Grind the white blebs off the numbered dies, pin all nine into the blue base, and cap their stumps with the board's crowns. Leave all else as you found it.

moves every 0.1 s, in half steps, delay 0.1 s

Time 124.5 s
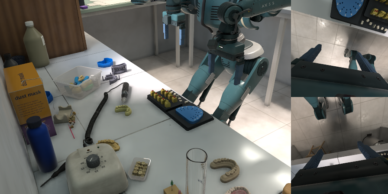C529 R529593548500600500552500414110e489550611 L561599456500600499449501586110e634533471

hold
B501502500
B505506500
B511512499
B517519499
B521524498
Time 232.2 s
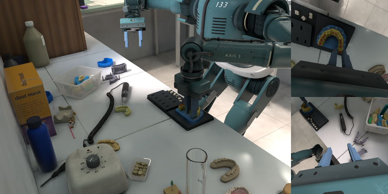C529 R482592530499577436400500501050e494564639 L530617427501600500560500420015e602564409

L500510500
L500508500
L500508500
L500508500
hold
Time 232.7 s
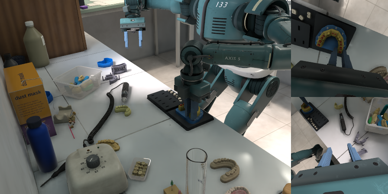C529 R482592530499577436400500501050e494564639 L530619427501600500560500420015e602565409

hold
L500502500500500500510
L500502500500500500506
hold
hold
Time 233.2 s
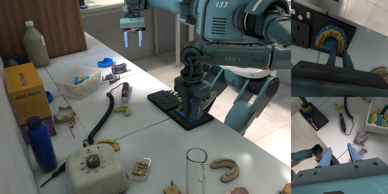C529 R482592530499577436400500501050e494564639 L530620427501600500560500420021e602565409

L500488500
L500468500
L498458510496490501500
L494462531489474503500
L489476549479456504500e460484502
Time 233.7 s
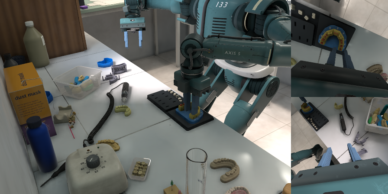C529 R482592530499577436400500501050e494564639 L530614428500600498564498423021e602563409

L488490562474446505500e442486509
L489498566473440507500e428490514
L489498566473438507500
L490498568472436505500e406480529
L490498571472436505500e399456542
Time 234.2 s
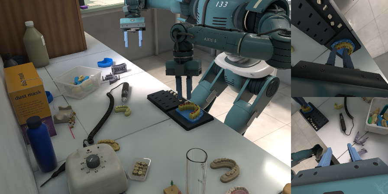C529 R482592530499577436400500501050e494564639 L526611445502597474593489466021e586560412

L489498569470438507500e396438556
L492496566472438505500e401434567
L494498569473438507497e407430582
L493498571472436508500e413432595
L495504564474444508500e429444593
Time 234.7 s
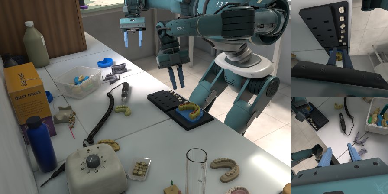C529 R482592530499577436400500501050e494564639 L524611463518587455597492525018e559545428

L495520549480456505500e446466580
L497532531489472503500e464494552
L498538513e481510521
L500530503
L500514500
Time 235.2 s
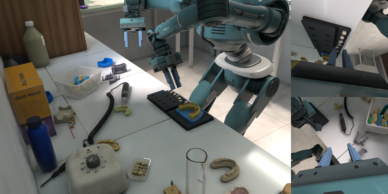C529 R482592530499577436400500501050e494564639 L523617473529582451586500551018e545539445

hold
hold
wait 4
L503510494
L504518487
L506520486
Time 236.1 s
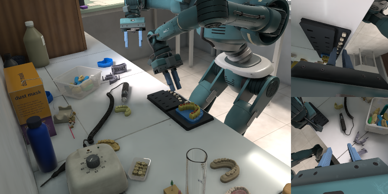C529 R482592530499577436400500501050e494564639 L523619472529582451586500551018e545540445

L504518487
L504516490
L503512494
L501508499
hold
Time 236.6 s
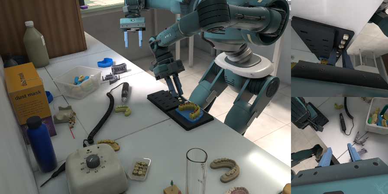C529 R482592530499577436400500501050e494564639 L524623469529582451586500551018e546542443

L500502500
L500502500500500500491
hold
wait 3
L503502500501500499496
hold
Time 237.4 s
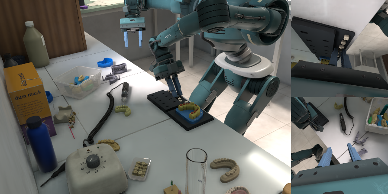C529 R482592530499577436400500501050e494564639 L524623469529582450586500551012e546542443

hold
L501488501
L499476499
L481474483
L464482468
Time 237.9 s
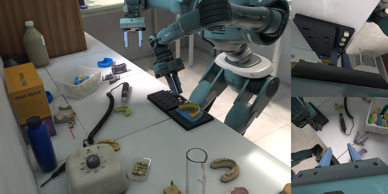C529 R482592530499577436400500501050e494564639 L524620469529582451586500551012e546541442

L453490459
L451498458e500500500
L465506467499502501500
L481510483
L492510494
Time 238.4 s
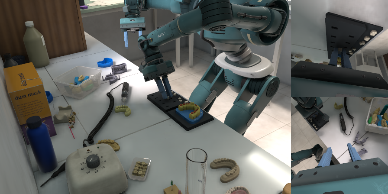C529 R482592530499577436400500501050e494564639 L513619459529582451586500550012e547541442

L497508500
L500506500
hold
hold
L500502500500500500510
L500500500500500500505
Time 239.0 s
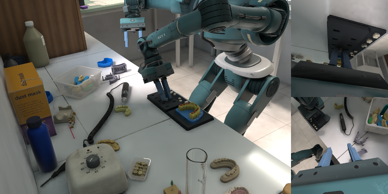C529 R482592530499577436400500501050e494564639 L513620459529582450587500550012e547542442

hold
hold
L501492499500496500500
L501478499500488500500
L500472497500474497500
